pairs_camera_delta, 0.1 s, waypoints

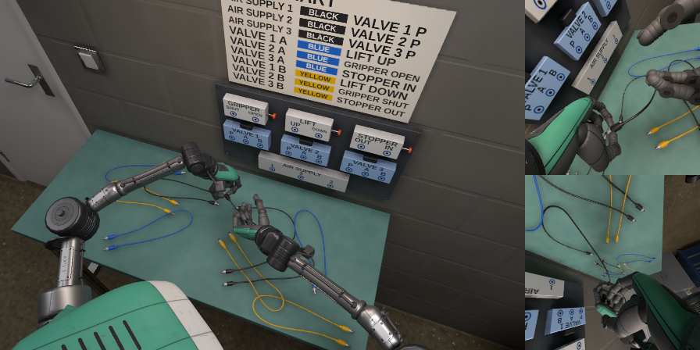R -30 77 998, -14 -80 58, -58 54 61, 29, tips 15 25 125, 24 69 125, 6 69 125, -10 40 66, -21 39 60. L -115 65 1120, -14 70 69, -78 35 -52, 1, tips 17 -35 106, 20 -57 107, 6 -45 63, -10 -43 56, -22 -42 51. Base. Camera 1104, -1 -59 -80

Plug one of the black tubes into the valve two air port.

R: position x=-76 y=+4 z=+7 rotation rx=+0.5 ry=-0.3 rz=+0.4 thumb thumb_x=+0 thumb_y=-1 thumb_z=+0 index index_x=+0 index_y=+0 index_z=+0 middle middle_x=+0 middle_y=+0 middle_z=+0 ring ring_x=+0 ring_y=+0 ring_z=+0 little little_x=-1 little_y=+0 little_z=+0 | L: position x=-7 y=-19 z=-24 rotation rx=-3.2 ry=+7.0 rz=+11.6 thumb thumb_x=+1 thumb_y=-8 thumb_z=-4 index index_x=+1 index_y=+8 index_z=-4 middle middle_x=+0 middle_y=+0 middle_z=+0 ring ring_x=+0 ring_y=+1 ring_z=+0 little little_x=+1 little_y=+1 little_z=+1 | base forward=+0 left=-1 turn_left=+0.0
